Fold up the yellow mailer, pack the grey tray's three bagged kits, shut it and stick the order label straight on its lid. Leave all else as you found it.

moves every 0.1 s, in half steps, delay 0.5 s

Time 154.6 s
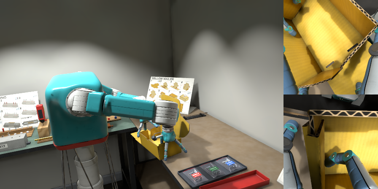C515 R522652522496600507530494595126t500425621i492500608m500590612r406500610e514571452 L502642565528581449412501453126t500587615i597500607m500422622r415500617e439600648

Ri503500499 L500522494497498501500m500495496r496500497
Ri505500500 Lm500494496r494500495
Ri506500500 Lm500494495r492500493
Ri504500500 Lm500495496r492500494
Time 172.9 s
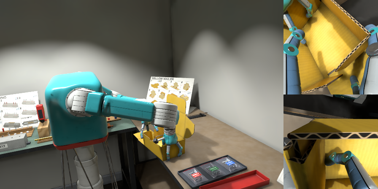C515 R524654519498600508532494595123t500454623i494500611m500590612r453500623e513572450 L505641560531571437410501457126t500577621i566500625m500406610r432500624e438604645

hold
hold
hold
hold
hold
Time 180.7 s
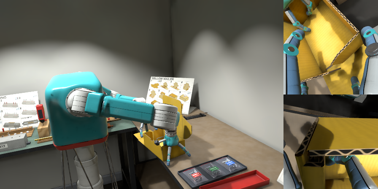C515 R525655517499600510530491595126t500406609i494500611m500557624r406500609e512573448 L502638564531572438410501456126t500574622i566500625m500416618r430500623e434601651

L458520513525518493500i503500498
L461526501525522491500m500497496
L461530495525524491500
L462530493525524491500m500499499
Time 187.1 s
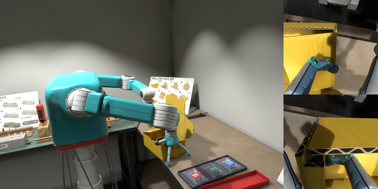C515 R526655517499600510531491595126t500406609i493500610m500556624r406500609e512573448 L502632559504600493405506532126t500591612i491500608m500400605r405500610e468574627

L519514464481502493500
L515520474478502491500e490522509
L509526489477500488500i501500502
L503534497477500488500i504500505
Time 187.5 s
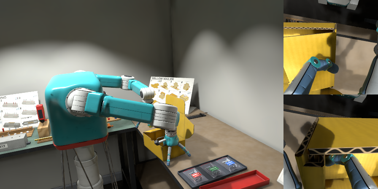C515 R526655517499600510531491595126t500406609i493500610m500556624r406500609e512573448 L503632557505599491405508532126t500591612i491500608m500400605r405500610e468575627

L500538506489500496500i506500508
L497542512505500504500i508500509
L495544513516500509500i510500510
L494540515520500510500i510500509
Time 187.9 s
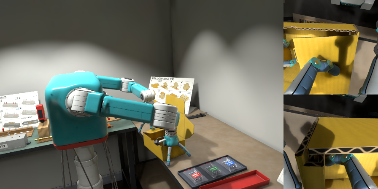C515 R526655517499600510531491595126t500406609i493500610m500556624r406500609e512573448 L505636551512596476407519530126t500591612i489500604m500400605r405500610e466579628

L496532516522500511500i504500503
L497526514520500510500i495500496
L495526513516500509500i491500493
L494526515511498504500
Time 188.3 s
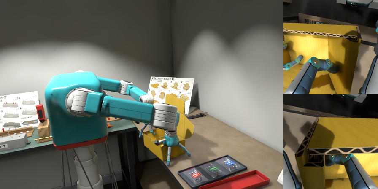C515 R526655517499600510531491595126t500406609i493500610m500556624r406500609e512573448 L505645553511597478407518531126t500590612i497500613m500400605r405500610e464584629

L495524517507498503500
hold
L494516521
R497526490 L494514519
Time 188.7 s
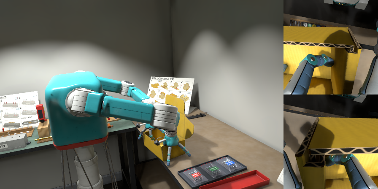C515 R526655517499599510530491595126t500406609i493500611m500556624r406500609e512573448 L504648554506599488406510533126t500591612i501500614m500400605r405500610e466584624

L496510516
L497498514
L497486514
L496480511503500503500
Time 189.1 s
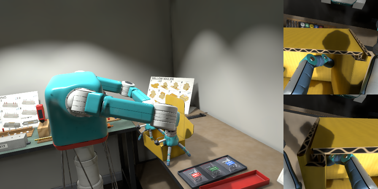C515 R525655517498599510530491595126t500406609i493500611m500556624r406500609e512573448 L504650554506599490406509532126t500591612i501500614m500400605r405500610e467584623

L497480507
L500486506
L501494507
hold
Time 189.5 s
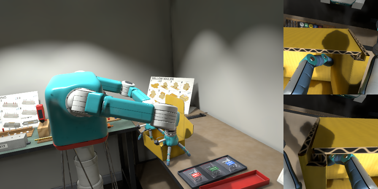C515 R525655518499600510530491595126t500406609i493500611m500555624r406500609e512573448 L504649555505599490406508532126t500591612i503500617m500400605r405500610e467583623

hold
L507506499491500496500
L510516491482500491500
L509526493482500491500
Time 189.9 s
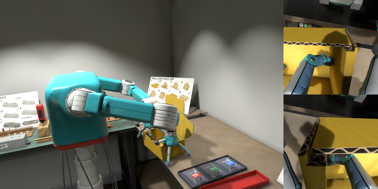C515 R525655518499600510530491595126t500406609i493500611m500555624r406500609e512573448 L503646556505599491406507533126t500591612i502500617m500400605r405500610e467582624

L506528496485500494500
L502518505500500500500
L497506514515500506500r499500499
L493504517522500511500r498500498
L493502519521498513500t500497503
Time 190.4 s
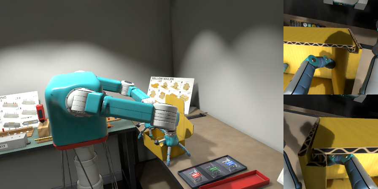C515 R525655518499600510530491595126t500406609i493500611m500555624r406500609e512573448 L504648554509598483406514532126t500591612i495500611m500400605r405500610e465586626

L490500520522498511500t500493505r500500499
L490500520520500510500t500499501
L490500515512500507500t500503497r501500500
Lt500504497r501500501
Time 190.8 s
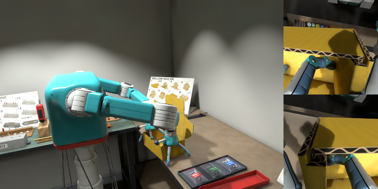C515 R525655518499599510530491595126t500406609i493500611m500555624r406500609e512573448 L505650554508599485406513533126t500591612i497500613m500400605r405500610e466585624

hold
hold
L496500511
L496498516
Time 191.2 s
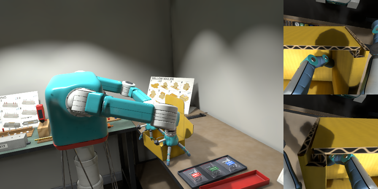C515 R525655518499599510530491595126t500406609i493500611m500555624r406500609e512573448 L504650557502600498406503534126t500587615i500500615m500400605r405500609e468583620

L495498517
L496498516
hold
L499498508
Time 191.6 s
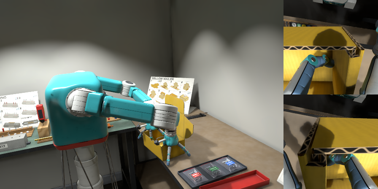C515 R525655518498599510530491595126t500406609i493500611m500555624r406500609e512573448 L503650557502600498406502533126t500590613i500500615m500400605r406500610e468583620

hold
hold
L499506504496500499500
L497514501493500497500
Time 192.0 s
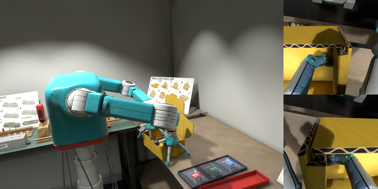C515 R525655518499599510530491595126t500406609i493500611m500555624r406500609e512573448 L503650559502600498406502533126t500590613i501500616m500400605r406500610e467583622

L497518501494498498500e494508510
L499520504
L500520506
L500520506
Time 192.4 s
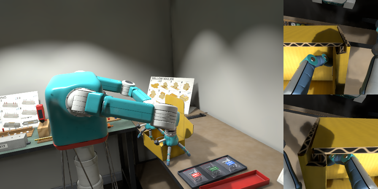C515 R525655518499599510530491595126t500406609i493500611m500555624r406500609e512573448 L503650559502600497406503533126t500590613i500500615m500400605r406500610e467583622

L500520506
L500520506
L500522506
hold
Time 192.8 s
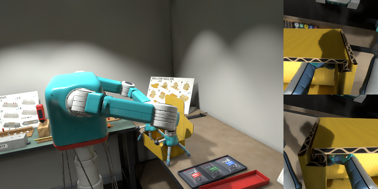C515 R525655518499599510530491595126t500406609i493500611m500555624r406500609e512573448 L503653558504600494406505533126t500590613i497500612m500400605r406500610e466585623

hold
R495510491495502507500 L500524506
R493494495497504507500 L500528504
R492474499500504506500
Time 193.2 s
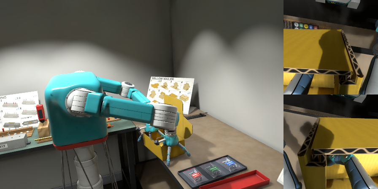C515 R525655518499600510530491595126t500406609i493500611m500555624r406500609e512573448 L503654558504600494406506533126t500590613i497500612m500400605r406500610e466585622

R494452504503502503500m500495500e504470495
R494434504503500503500 L498528506499500504500
R496426500503502503500i498500498
R498450499
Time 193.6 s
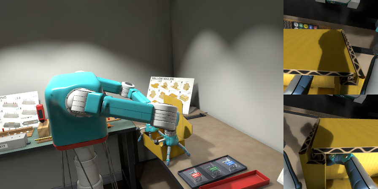C515 R524654517497600509532492595126t500406609i493500611m500550625r406500609e513573448 L503654558504600495406506533126t500590613i496500612m500400605r406500610e466585622

hold
R502498501
hold
L502500501500500500500
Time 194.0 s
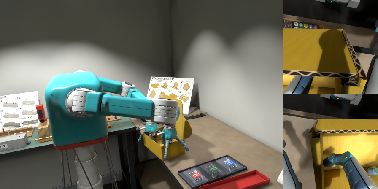C515 R523642518495599511533491594126t500406609i491500609m500546625r406500609e513565445 L503654558505600495406506533126t500590613i496500612m500400605r406500610e466585622

hold
hold
Ri499500499 Li497500497
Li496500497
R500498500
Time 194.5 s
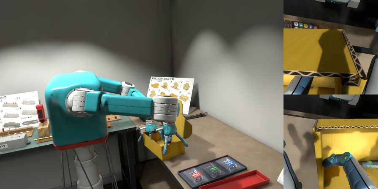C515 R522639517494599512533491594126t500406609i490500608m500546625r406500609e513564444 L503654558505600495406506533126t500590613i496500612m500400605r406500610e466585622

R501476492500504500500 L495514502499500502500
R502444479501510503500 L493528506500500504500
R507438466501518503500 L493532508i497500497
R512456455500526504500 L493532508500498504500
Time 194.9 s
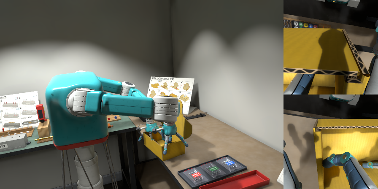C515 R523640518494599512533491594126t500406609i490500608m500546625r406500609e513564444 L504654558505600495406506533126t500590613i494500611m500400605r406500610e466585622

R517474453500532506500
R519486454500534506500i499500500
R519490454500534506500
R519492454501532507500
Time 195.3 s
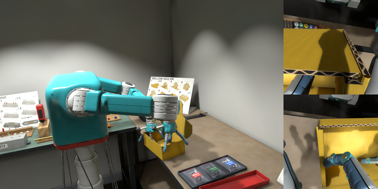C515 R523632515494599513538491592126t500406609i490500608m500546625r406500609e512559439 L504654557504600495406505533126t500590613i494500611m500400605r406500610e466585622

R513494467500524504500
hold
hold
hold
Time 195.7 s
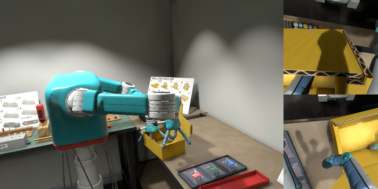C515 R526627504494599514559492580126t500406609i489500608m500546625r406500609e508556430 L504654558503600495406505533126t500590613i494500610m500400605r406500610e467586621

hold
R504498501
hold
R504500501
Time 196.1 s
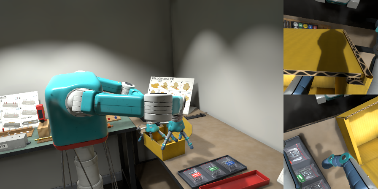C515 R528626499493599515570494571126t500406609i489500608m500546625r406500609e506555426 L504654558503600495406505533126t500590613i494500610m500400605r406500610e467586621

hold
hold
Rt500504503i506500504m500509499r508500505
Rt500523513i545500519m500522498r525500513
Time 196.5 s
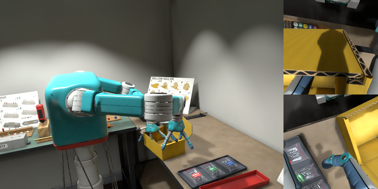C515 R529626499493599515570494571126t500406609i489500608m500546625r406500609e506555426 L504654558503600495406505533126t500590613i494500611m500400605r406500610e467586621

Rt500516511i577500517m500521499r520500512
Rt500511507i567500510r513500508
Rt500506504i541500499m500510499
Ri522500494
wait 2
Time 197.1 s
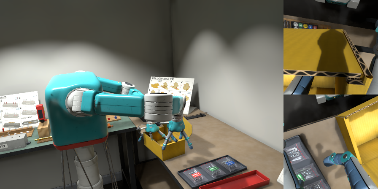C515 R529626499493599515570494571126t500418618i510500621m500559625r420500618e506555426 L504654558503600495406505533126t500590613i494500611m500400605r406500610e467586621

hold
R542498482505514509500i502500500
R582498462509528515500
R599500453511534515500e499510497
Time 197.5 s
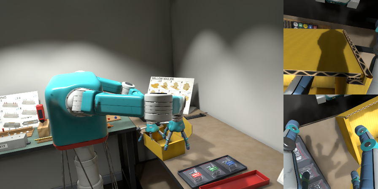C515 R529626499493599515570494571126t500427623i567500625m500573623r427500623e506555426 L504654558503600495406505533126t500590613i494500611m500400605r406500610e467586621

R599500458511534515500e503514508
R598498466510530513500e512516524
R593500477509526510500
R581500502504516506500
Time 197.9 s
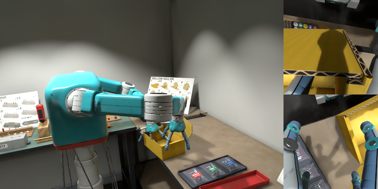C515 R534626496491598518575495566126t500428623i573500623m500573623r427500623e506557425 L504654558503600495406505533126t500590613i494500611m500400605r406500610e467586621

R560500528501506503500
R521498545
R482500545
R452500517
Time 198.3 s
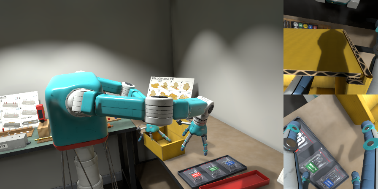C515 R555626488486595529589499547126t500428623i573500623m500573623r427500623e508560430 L504654558503600495406505533126t500590613i494500611m500400605r406500610e466585621

R432504486
R421510477e469482427
R419514487
R428508512
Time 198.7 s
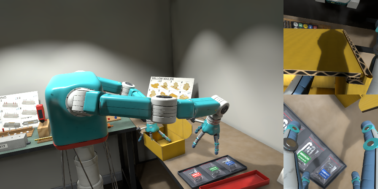C515 R564626494485594531591500542126t500428623i573500623m500573623r427500623e512562439 L504654558503600495406505533126t500590613i494500611m500400605r406500610e466585621

R440500536
R461490560
R481482579
R504484586i502500499
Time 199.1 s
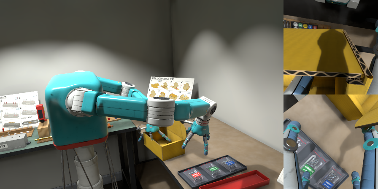C515 R549628492486594531591499542126t500428623i573500623m500573623r427500623e506559426 L504654558503600495406505533126t500590613i494500611m500400605r406500610e466585621

R524492585i503500498
R541498579i504500498
R550502568i506500497e522508578
R537500541
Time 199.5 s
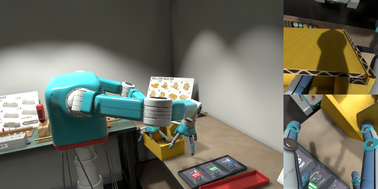C515 R538627501486594531591500542126t500428623i571500624m500573623r427500623e507559428 L504654558503600495406505533126t500590613i494500611m500400605r406500610e467585621

R516500515
Ri504500498
hold
Ri504500499
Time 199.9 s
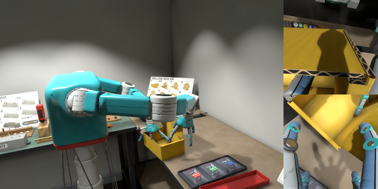C515 R543626518485594531591500542126t500428623i571500624m500573623r427500623e513561445 L504654558503600495406505533126t500590613i494500611m500400605r406500610e466585621

hold
hold
R500498500i501500500
R484498485
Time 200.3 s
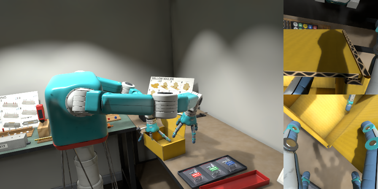C515 R546626521485594531590500543126t500428623i573500622m500573623r427500623e514561447 L504654558503600495406505532126t500590613i494500611m500400605r406500610e466585622

R470496468
R461496456i499500500
R463498453
R464498449
R467496443
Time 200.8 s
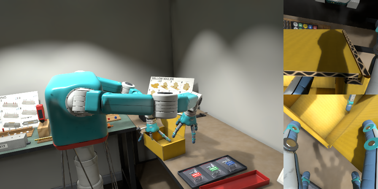C515 R545626520486594531591500543126t500428623i575500622m500573623r427500623e513561445 L504654558503600495406505532126t500590613i494500611m500400605r406500610e466585621

R464486438i499500500
R464476438
R477480461
hold
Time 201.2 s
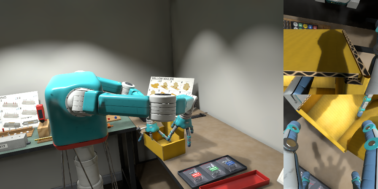C515 R536625510486594531591500542126t500428623i573500623m500573623r427500623e509559433 L504654558503600495406505532126t500590613i494500611m500400605r406500610e466585621

hold
hold
hold
R480500501494486493500t500504500i495500500m500496500r504500500e499486502
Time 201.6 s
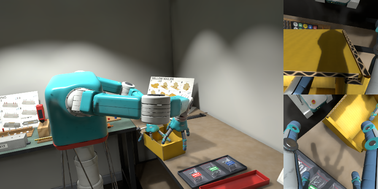C515 R529622498486594532591499542126t500428623i572500623m500573623r427500623e503555420 L504654558503600495406505532126t500590613i494500611m500400605r406500610e466585621

R456500502490474487500t500512500i487500500m500488500r512500500
R447500502488468487500i488500500m500489500r512500500
R448502505488468487500t500509500i488500500m500490500r511500500
R454502514488468487500t500506500i488500500m500490500r511500500
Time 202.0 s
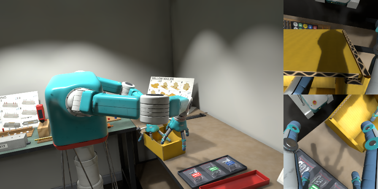C515 R529622498486594531591500542126t500428623i572500623m500573623r427500623e503555420 L504655558503600495406505532126t500590613i494500611m500400605r406500610e466585621

R458504524488468487500t500505500i488500500m500489500r511500500
R464506537489466489500t500505500i495500500m500490500r510500500
R467506549489466491500t500506500i496500500m500497500r504500500
R472508560489466491500t500508500m500496500r503500500
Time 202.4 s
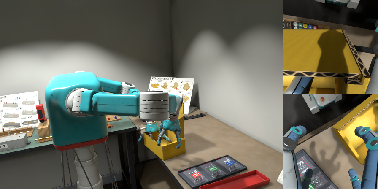C515 R519622498490597521579495561108t500440624i559500623m500561624r440500623e503552421 L504655558503600495406505532126t500590613i494500611m500400605r406500610e467586622

R474508565490464492500t500501500i493500500m500494500r506500500
R476508564490464494500t500510499i477500496m500478496r523500496
R485510563490468494500t500503500i501500500m500499500r500500499
R508514559493476495500i506500500m500505500r494500500e515504575
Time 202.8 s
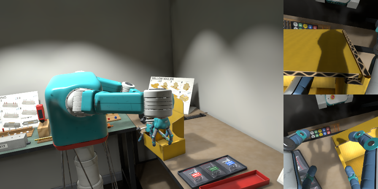C515 R510624505494599510561495579090t500447624i549500623m500550624r452500623e508553430 L504655558503600495406505532126t500590613i494500611m500400605r406500610e467586622

R536518555497486497500t500498500i511500501
R556522548499494497500
R562528540
R550548526500500500500
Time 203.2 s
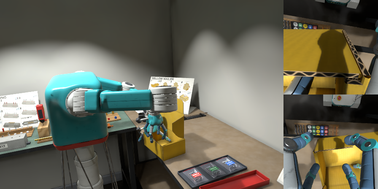C515 R505626519498600502538499592069t500455623i536500622m500537622r464500622e514555449 L504655558503600495406505532126t500590613i494500611m500400605r406500610e467586622

R533570513
R519588506
R512594503
R506578500
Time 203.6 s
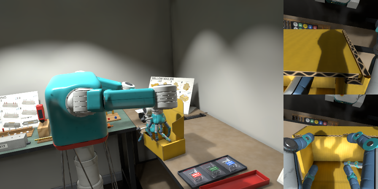C515 R515631529500600500532500595080t500453623i546500623m500546623r454500623e516558460 L504655558503600495406505532126t500590613i494500611m500400605r406500610e467586621

R504554500e494528509
R502528501
hold
Ri500500501
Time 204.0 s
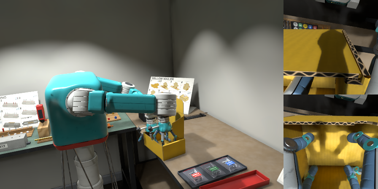C515 R520649531500600499532500595080t500453623i546500623m500547623r454500623e515569464 L504655558503600495406505532126t500590613i494500611m500400605r406500610e467586622

hold
Rr499500501 L493528506t500506493i518500512r503500501
Rm500501501 L499512504497500503500t500498501i519500513m500509507r511500507
Ri500500502 L503492497494500500500t500496502m500509506r511500507
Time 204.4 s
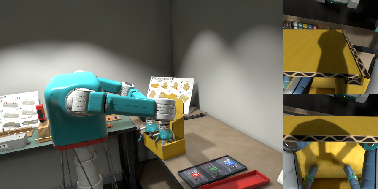C515 R520654531501600500532499595080t500453623i547500622m500546623r454500623e514572465 L504655558503600495406505532126t500590613i494500611m500400605r406500610e466586621

L507470494493498497500t500493506i509500505m500509506r511500508
L507446494493498497500t500496503m500510506r512500508
L503430497493500497500t500495503m500511507r511500506
L500422500493500497500t500488507m500512508r507500504
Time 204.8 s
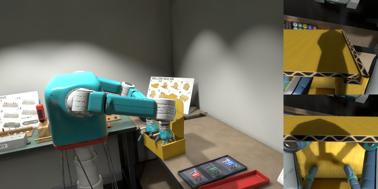C515 R520654531501600500532499595080t500453623i547500622m500546623r454500623e514572465 L503654558502600495405504532126t500591611i505500619m500405609r412500614e466586622

Rm500502501r498500501 L490420509494492500500t500488508m500512507r504500502e499462530
L480424518495484502500t500487506i534500505m500515505r508500501e493462538
L474444528495478502500t500496502i560500500m500505503r501500500e488472540
L469466535497472503500e479488546
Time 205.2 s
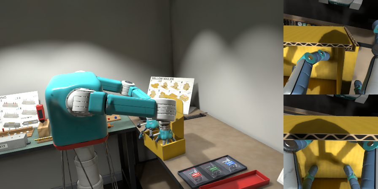C515 R520654531500600501532499595080t500453623i547500623m500546623r454500623e514572465 L504644557505599491405508532126t500585616i512500623m500415616r423500621e467582625

L469480539496468505500
L469488539494468504500
Rm500503501 L469490539494468504500
L472492538496470505500
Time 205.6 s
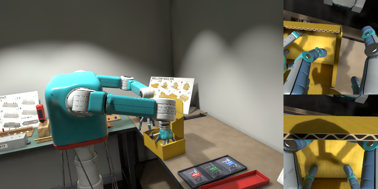C515 R520654531500600501532499595080t500453623i547500623m500546623r454500623e514572465 L500629560506599487403509521126t500571623i540500629m500429623r431500623e465574633

Ri501500501r497500501 L482496523499480504500
L494498509
hold
hold
